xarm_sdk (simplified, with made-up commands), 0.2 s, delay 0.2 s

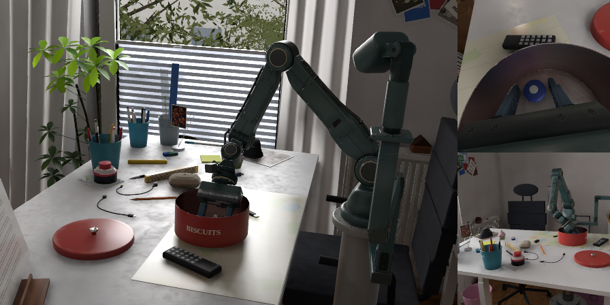R 389 129 33, 5 71 -71, 100 -7 0, 57. Camera 109 1374 658, 18 -93 -31, -98 -21 5
arm.set_servo_cartesian([389.0, 129.0, 33.1, 180.0, -45.1, 85.8])
arm.set_gripper_position(438)

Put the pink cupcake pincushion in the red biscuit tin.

arm.set_servo_cartesian([388.0, 101.0, 116.4, 179.9, -45.1, 83.3])
